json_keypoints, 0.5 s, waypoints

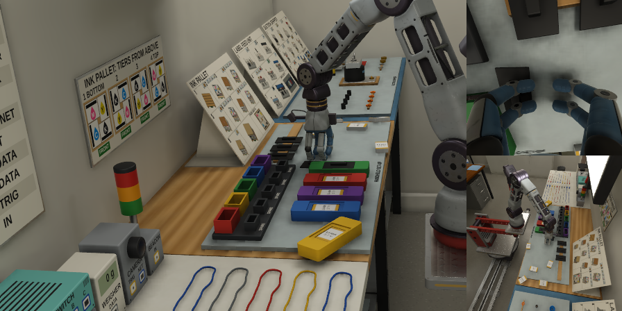R 713 -263 818, 0 0 -100, -11 -99 0, 24, tips 18 -20 131, 18 20 130, -18 20 130, -18 -20 131. Base. Camera 406 1586 1506, 28 -90 -33, -96 -26 -11
{"arm": {"points": [713.2, -263.1, 938.2, 715.6, -240.9, 818.2, 710.7, -284.6, 818.1], "thumb": [18.4, -20.1, 131.0], "index": [18.4, 19.8, 130.4], "middle": [-18.4, 20.0, 130.4], "ring": [-18.4, -20.2, 130.9]}, "base": [0.0, 0.0, 0.000]}

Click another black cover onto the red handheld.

{"arm": {"points": [714.0, -252.1, 955.5, 716.3, -230.2, 835.5, 711.5, -273.8, 835.5], "thumb": [18.4, -20.0, 130.6], "index": [18.4, 19.9, 130.4], "middle": [-18.4, 19.5, 130.3], "ring": [-18.4, -19.7, 130.4]}}
